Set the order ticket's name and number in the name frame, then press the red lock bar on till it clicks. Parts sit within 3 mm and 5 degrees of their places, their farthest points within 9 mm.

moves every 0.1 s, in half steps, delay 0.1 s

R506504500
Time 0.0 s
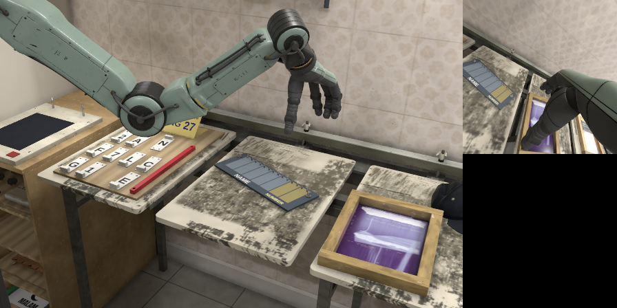C527 R545619525500600499566500575115t519487648i527625649m505626650r484626645e459608508

Rm500498500
Ri497500500m500477498r500488501
Ri495500500m501448482r500451492
Ri493500499m502436455r502430465
Rm502454450r503441438
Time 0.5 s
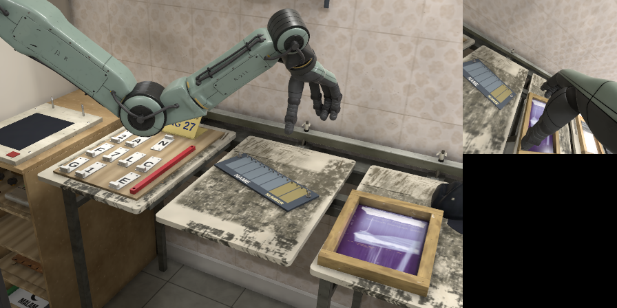C527 R545619525500600499566500575106t519487648i525625649m505599646r484607646e459608508

Rm502480465r504472445
hold
Rm500498492r500500491
Rm500500494
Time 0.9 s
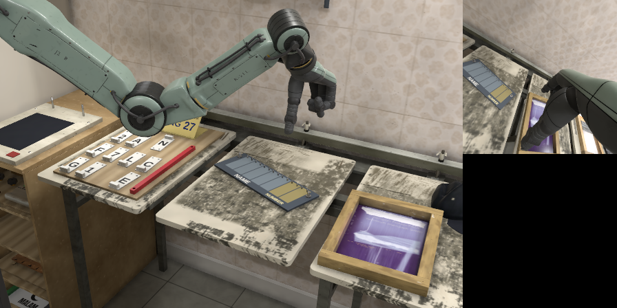C527 R545619525501600499566500575081t520487647i520621650m508553596r487548582e459608508

R504504501 B500500497
B501500491
B503500482
B505500472
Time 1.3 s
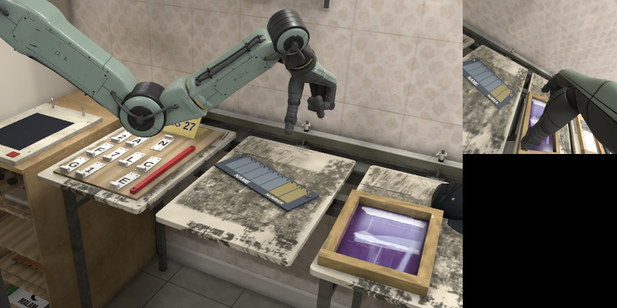C527 R545619523501600499566500575081t520487647i520621650m508553590r487548580e459608507

R507504498 B506500463
B507500456
B508500451
B509500447
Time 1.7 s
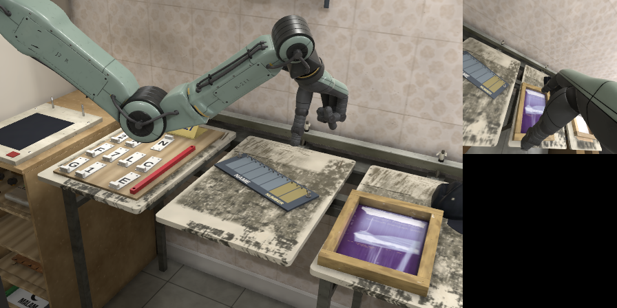C527 R549619505500600499574501567081t520487647i520621650m508553590r487548580e461608499

B511499443
R506504500 B512499440
B512499440
B510499436
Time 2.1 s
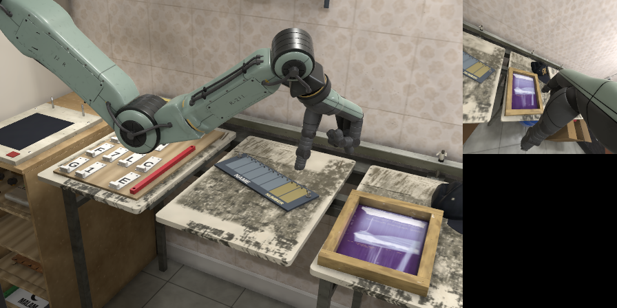C527 R550619472500600499586500551081t520487647i520621650m508553590r487548580e463608482

B509499435
R501502496 B509499438
B508499442
B507499448
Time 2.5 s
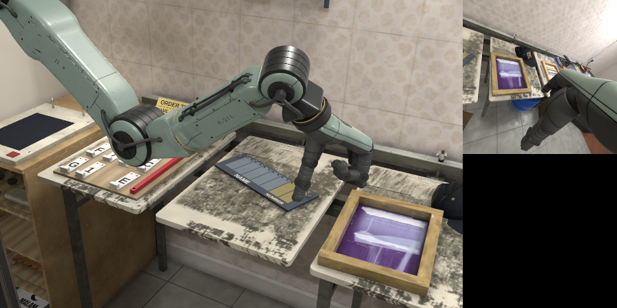C527 R545619441500600499594500533081t520487647i520621650m508553590r487548580e462608468

B506499454
B506499461
R504502499 B505499469
B504499478
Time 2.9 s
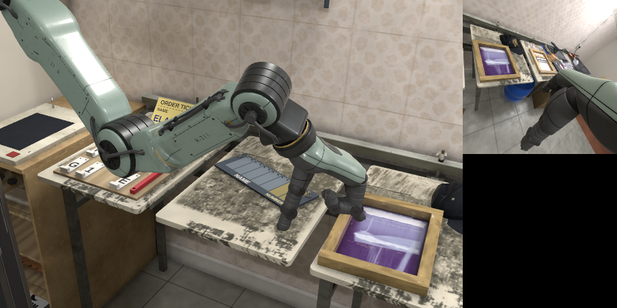C527 R539619421500600499598500521081t520487647i520621650m508553590r487548580e460608460

R506502502 B502499487
R505502504
hold
hold
